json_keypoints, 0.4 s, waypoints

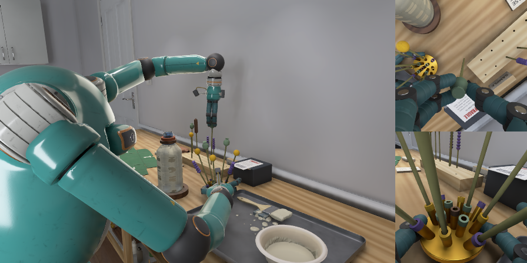R 478 217 34, 26 94 -21, 96 -23 14, 87, tips 0 -52 148, 12 76 146, -12 28 147. L 491 350 251, -5 3 -100, 39 92 1, 10, tips 0 14 144, 12 -14 146, -12 -12 146. Base. Camera 211 -711 447, 20 96 -21, 98 -21 -3
{"right": {"points": [447.3, 103.4, 59.5, 426.8, 228.9, 26.7, 529.5, 204.1, 41.2], "thumb": [0.0, -52.1, 147.9], "index": [11.5, 75.8, 145.6], "middle": [-11.5, 27.6, 147.1]}, "left": {"points": [497.5, 346.4, 371.2, 497.1, 364.0, 251.6, 485.5, 336.6, 251.3], "thumb": [0.0, 13.6, 144.3], "index": [11.5, -14.0, 146.0], "middle": [-11.5, -12.5, 145.8]}, "base": [0.0, 0.0, 0.000]}

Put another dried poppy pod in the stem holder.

{"right": {"points": [447.3, 103.4, 59.2, 434.1, 227.0, 27.2, 522.2, 205.8, 39.6], "thumb": [0.0, -46.0, 148.6], "index": [11.5, 75.9, 145.5], "middle": [-11.5, 16.2, 143.5]}, "left": {"points": [494.7, 191.2, 370.9, 490.9, 211.8, 252.3, 483.1, 193.4, 251.0], "thumb": [0.0, -10.3, 131.4], "index": [11.5, 7.7, 136.1], "middle": [-11.5, 7.3, 136.9]}}
